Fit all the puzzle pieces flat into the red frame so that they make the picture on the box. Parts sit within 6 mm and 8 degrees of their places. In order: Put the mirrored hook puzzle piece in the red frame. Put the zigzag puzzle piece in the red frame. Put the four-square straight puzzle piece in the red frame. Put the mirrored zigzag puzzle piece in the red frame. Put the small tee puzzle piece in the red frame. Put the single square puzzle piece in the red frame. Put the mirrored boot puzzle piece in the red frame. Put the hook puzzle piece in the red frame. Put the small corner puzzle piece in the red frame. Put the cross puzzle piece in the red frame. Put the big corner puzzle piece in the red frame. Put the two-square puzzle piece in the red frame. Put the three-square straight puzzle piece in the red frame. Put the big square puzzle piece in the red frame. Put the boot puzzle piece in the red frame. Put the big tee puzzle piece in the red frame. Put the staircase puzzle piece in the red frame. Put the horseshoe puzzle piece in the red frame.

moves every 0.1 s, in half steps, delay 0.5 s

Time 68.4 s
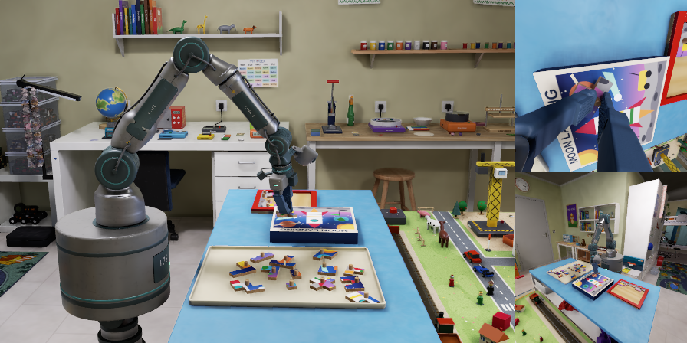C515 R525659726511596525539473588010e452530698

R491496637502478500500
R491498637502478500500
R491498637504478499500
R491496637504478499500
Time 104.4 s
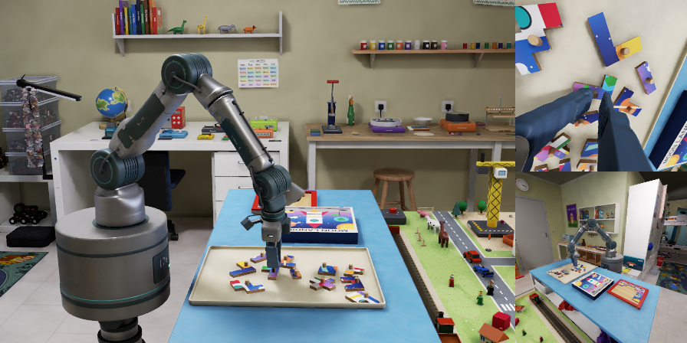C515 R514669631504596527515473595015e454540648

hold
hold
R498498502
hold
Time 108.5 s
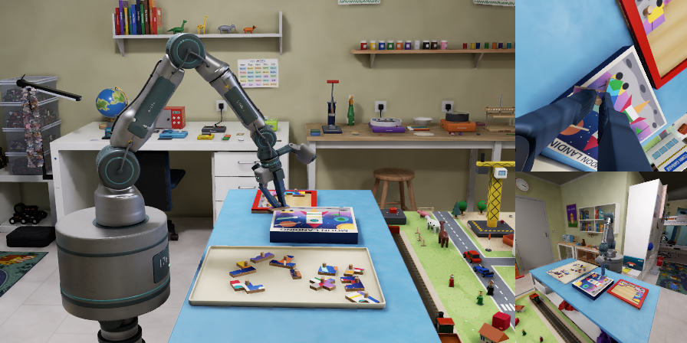C515 R521659742524596513583472549010e445528710

R506498628500528498500
R506500628500528498500
R506502626502528498500
R505508610502528498500
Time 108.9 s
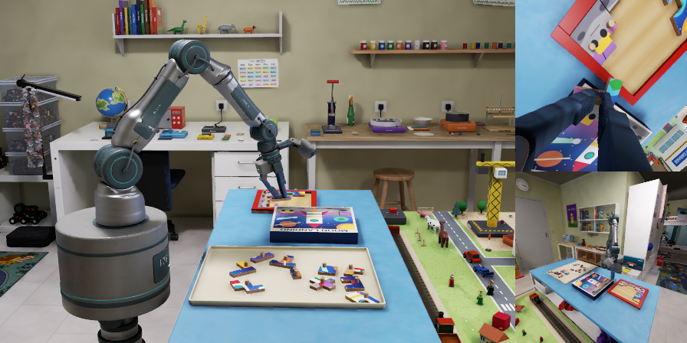C515 R522659765527596509590472533010e446533721

R504516589502524498500
R502524560502518498500
R500526537502512498500
R499526516
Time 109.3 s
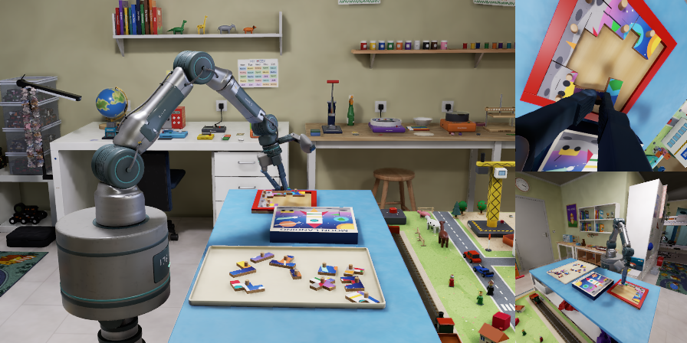C515 R524659795528596503595472511010e448546740

R499524504
R498516498
hold
hold
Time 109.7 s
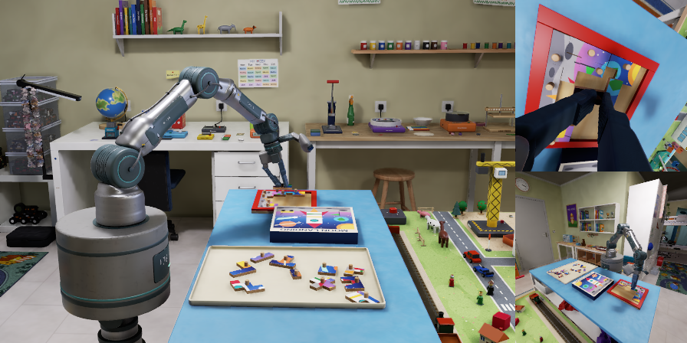C515 R524663812528596499596472496010e450558750

hold
hold
hold
R497496495
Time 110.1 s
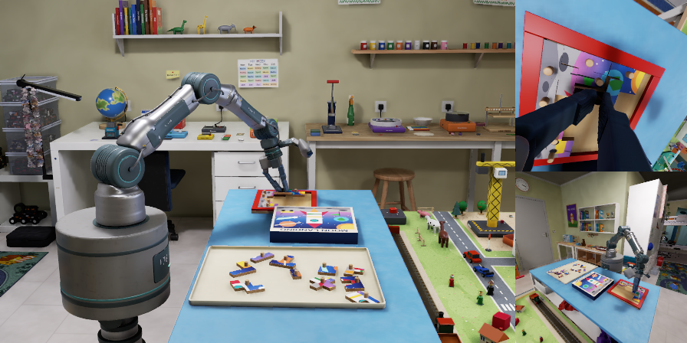C515 R525668813529596499596471494010e451560751

R497496495500502500500
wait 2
R498500500498500498500
R500504500499500496500
R500510502
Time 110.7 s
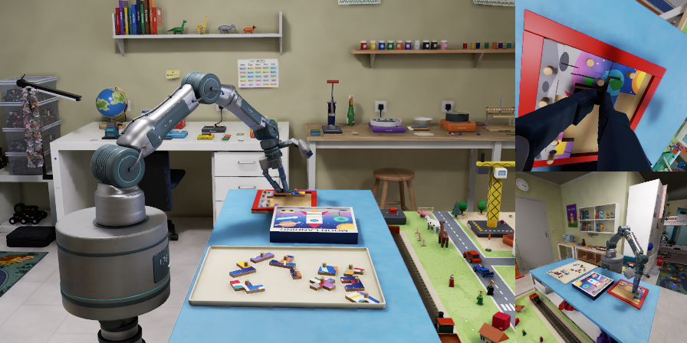C515 R524668813529596499596471494010e451560751

R498510500
R498508500
R496506501500502498500
R498504502
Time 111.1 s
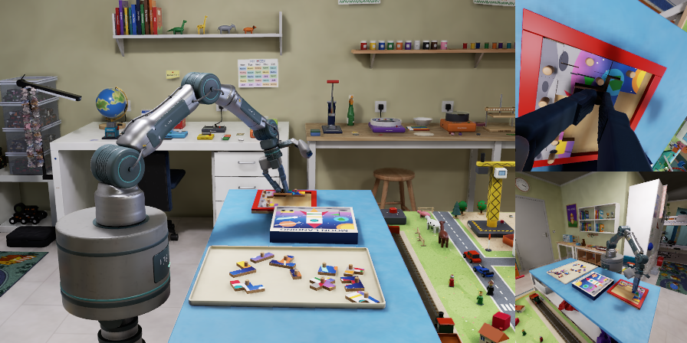C515 R525669813530595498595470494010e451560751

R496504499500502500500
hold
hold
hold
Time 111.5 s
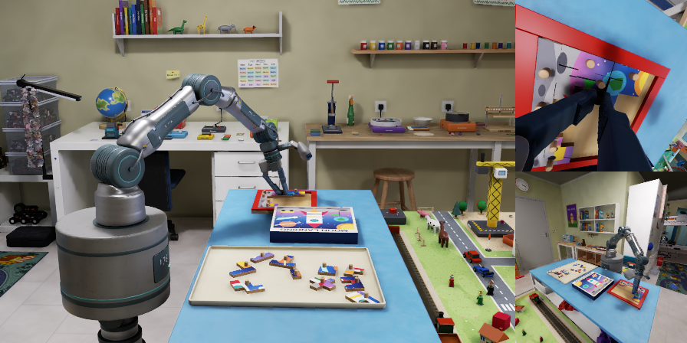C515 R525671813531595498595469493010e451561752

R498498498500500500505
hold
hold
hold
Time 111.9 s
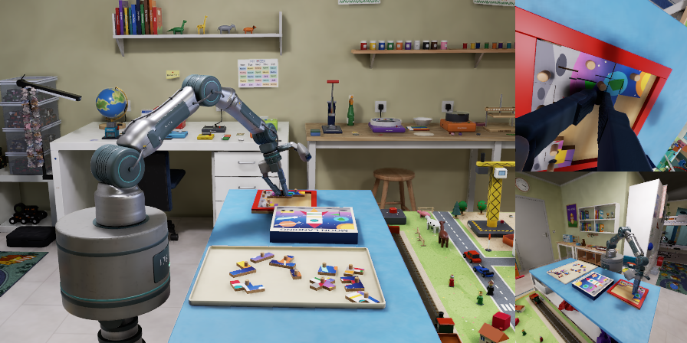C515 R525672813530595498595469492010e451562753

hold
hold
R498496500
R498490500
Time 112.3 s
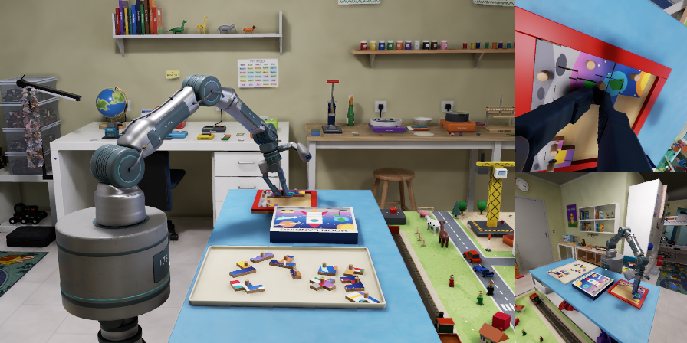C515 R525672813530595498595470492015e451562753

R498480500
R499468496
R501456486500496500500
R506450473500490500500
R512452445500482500500
R519458418500478500500
R526472389500474502500
R529486373500472502500
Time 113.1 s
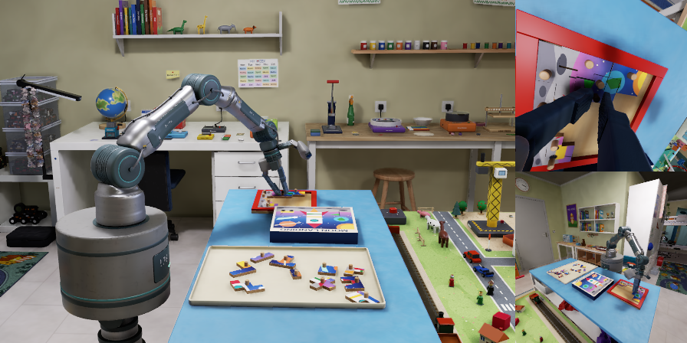C515 R525668813530595498595470493015e450559751

R531496365500470502500
R528496367500470500500
R528496367498468500500
R528496367498468500500
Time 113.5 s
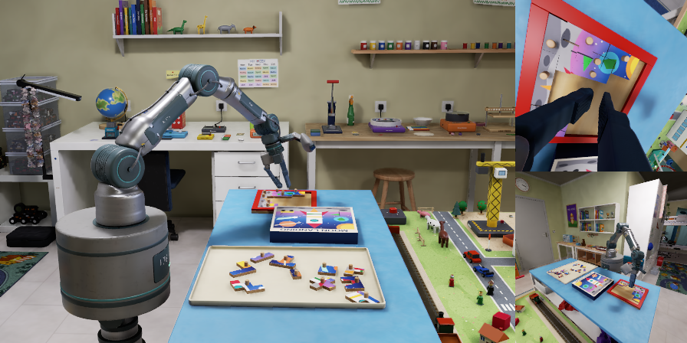C515 R528659801531595502595469505015e450548740

R531496365498468502500
R531496365500470502500
R531496365500470500500
R529498365498468500500
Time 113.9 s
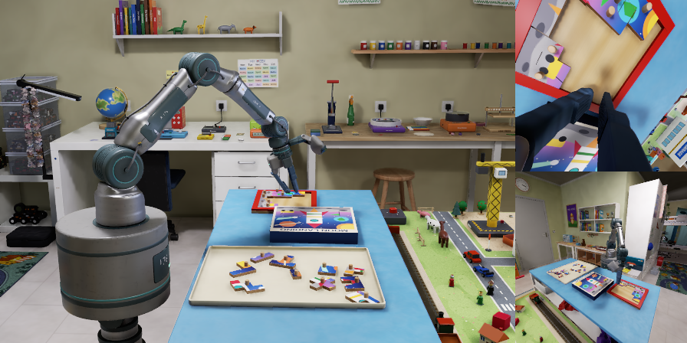C515 R535659774529595508592470525015e453540724

R529498365498468500500
R530498367498468500500
R530498367498468502500
R528498367498468502500
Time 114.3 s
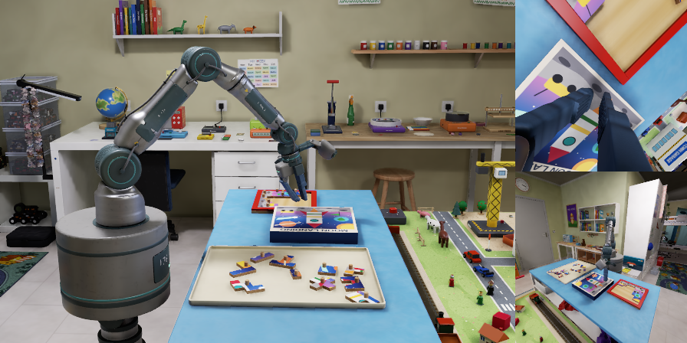C515 R542659748526596514585471545015e457536709

R529498365500470500500
R529498365500470500500
R529498365500468500500
R530498367498468502500
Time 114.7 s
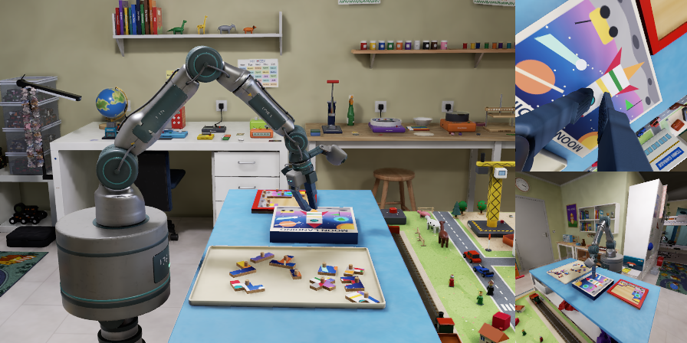C515 R548659721523596518573471562015e461537695

R528498367498470500500
R528498367500470500500
R529498365500470500500
R530500367500468502500
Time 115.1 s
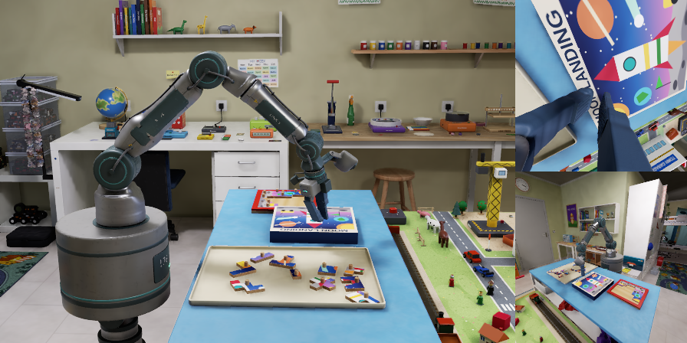C515 R555659694518596522558472577015e467542681

R528508377498468500500
R523516392498470500500
R517526418498474500500
R511534441500476500500
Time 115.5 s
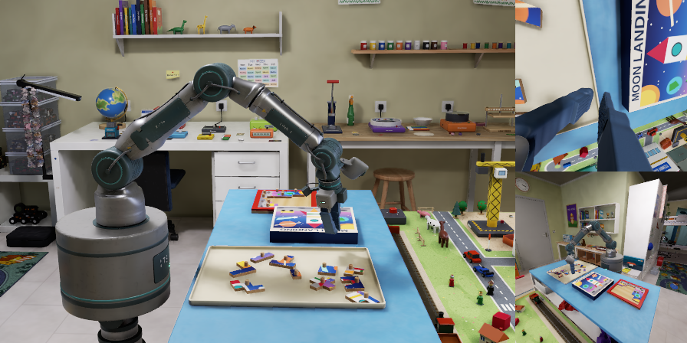C515 R561659666512596526539472587015e473552666

R505534468500480500500
R501526486500486500500
hold
R498502502498498500500
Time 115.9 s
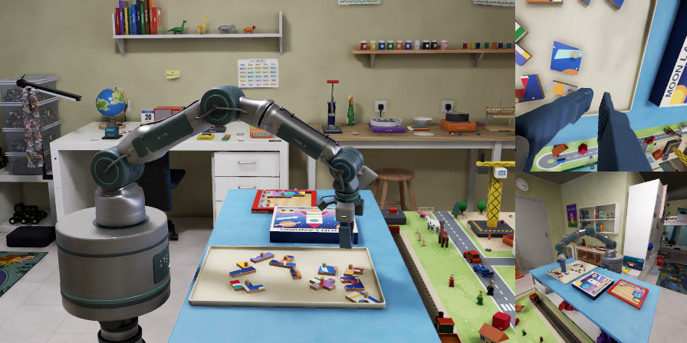C515 R567661642506596527519472594015e479568654

hold
hold
hold
hold
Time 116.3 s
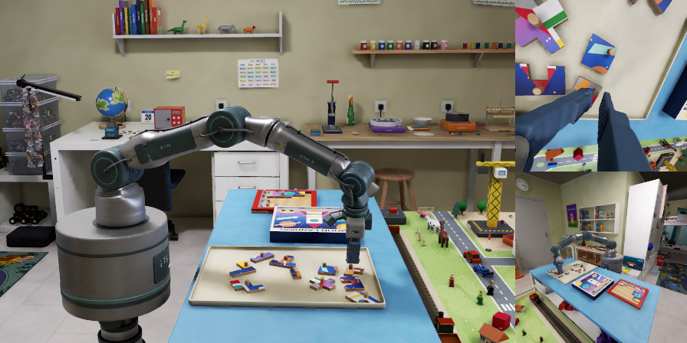C515 R568668636502596528507472596015e482577651

R497498503
R499498506
hold
R499496506
hold
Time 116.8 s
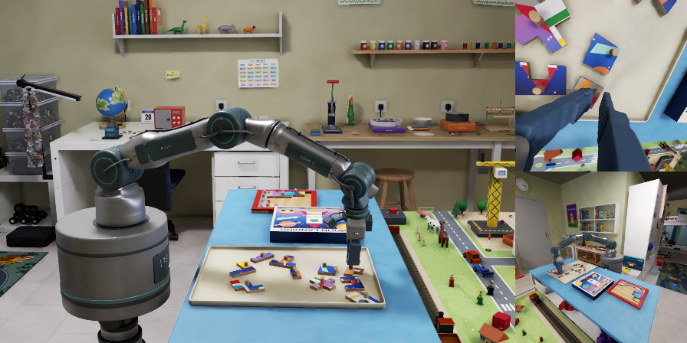C515 R568668636502596527507473596015e482577651

hold
hold
R496504501
R496512501
R498518502
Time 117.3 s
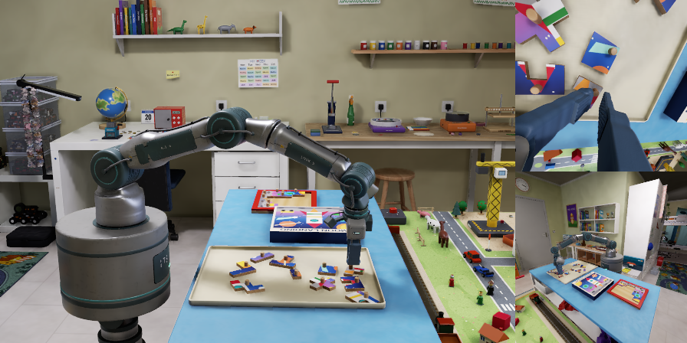C515 R568668636502596527507473596015e482577651

R498516502
R498514502
R498510500
R498506500
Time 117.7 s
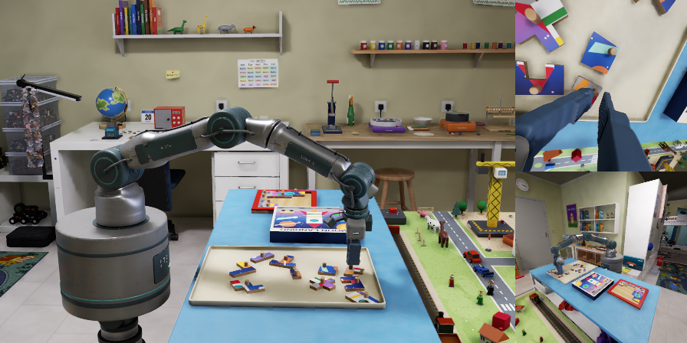C515 R568669636502596527507473596015e482577651

R498502502
hold
R497500503
R498498502
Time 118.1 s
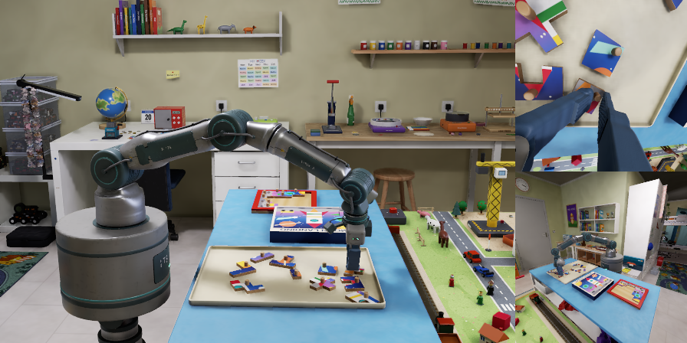C515 R568673636502596527507473596015e483579651

hold
hold
R498498502500500502494
hold
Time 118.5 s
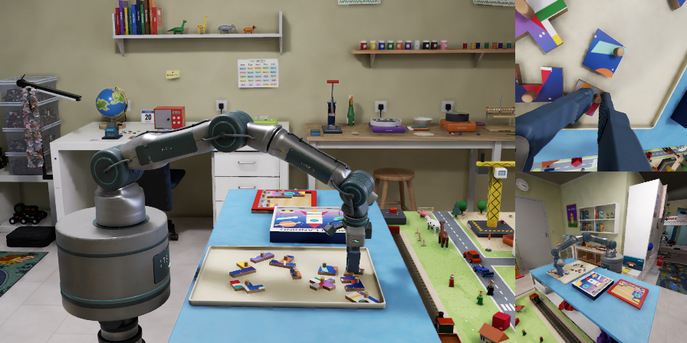C515 R568673636502596527507473596015e483579651

hold
hold
hold
hold
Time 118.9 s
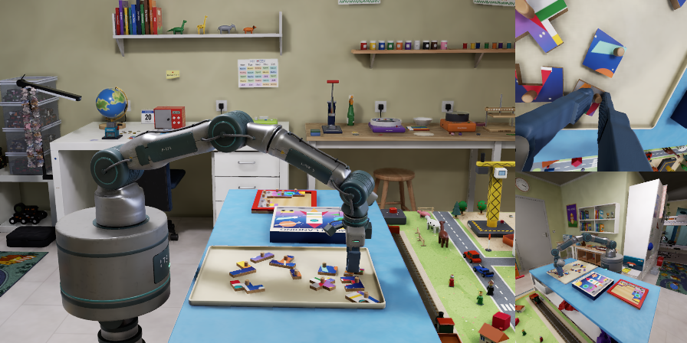C515 R568673636502596527507473596014e483579651

R498494502
R498488502
R498474502
R497462503
R495452513
R490450527500498500500
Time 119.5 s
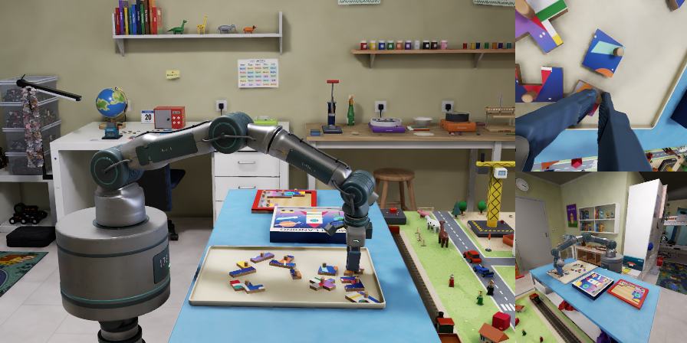C515 R568673636501596527507473596009e483580651

R482452554
R474458576500496500500
R466470603500494500500
R461484618
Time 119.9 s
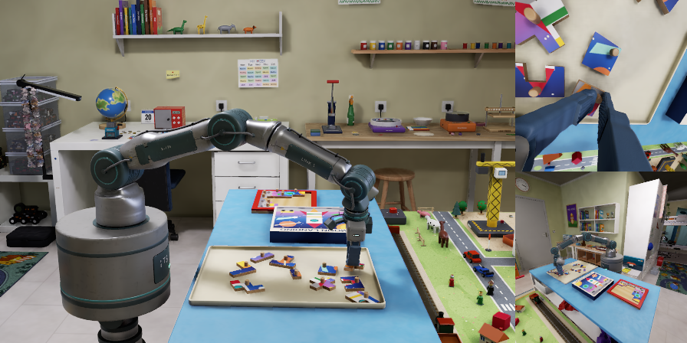C515 R568668636501596527507473596009e482578651

R456494628502496500500
R456496628502494500500
R457496626500494500500
R459496626500494500500
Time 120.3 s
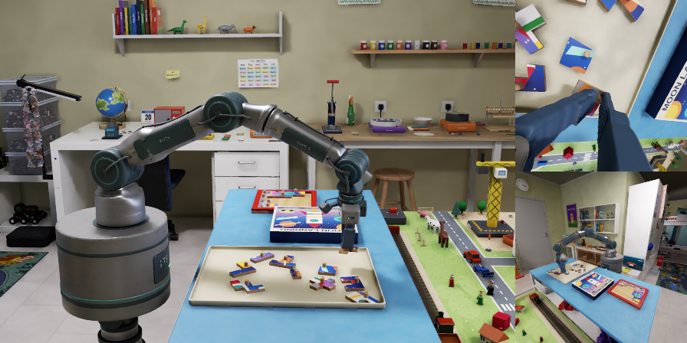C515 R564660648501596527505473596009e479566656

R459496626502494500500
R457496626502494500500
R457496624502496500500
R457496624502496500500
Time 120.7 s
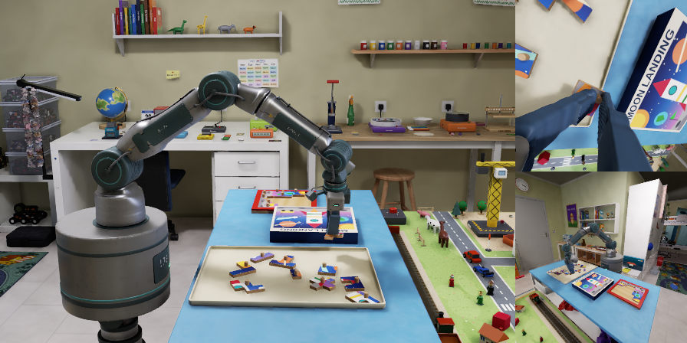C515 R556659673500596528502472596009e474553669

R459496624502494500500
R459496624
R457498624502494498500
R457498624502494498500
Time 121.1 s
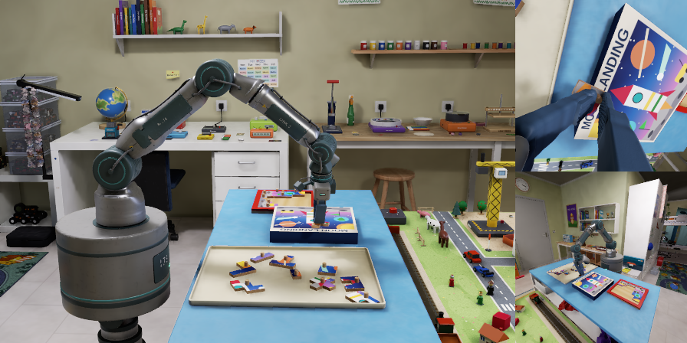C515 R547659701499596527498473596009e468544685

R457496624502494500500
R459496624502496500500
R459498624502496500500
R460496622502494498500
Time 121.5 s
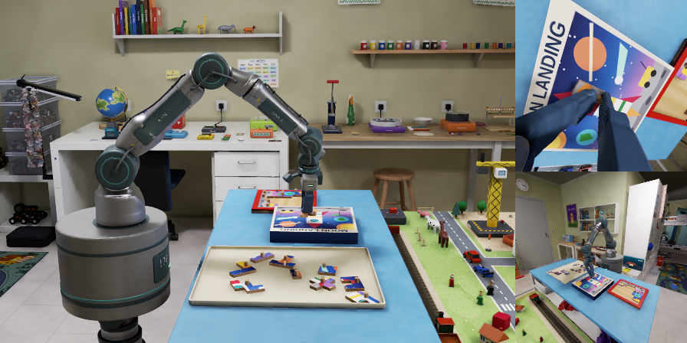C515 R538659727498596528494472596009e464540697

R458496622502494500500
R458496622502494500500
R457498624
R459496624502496498500
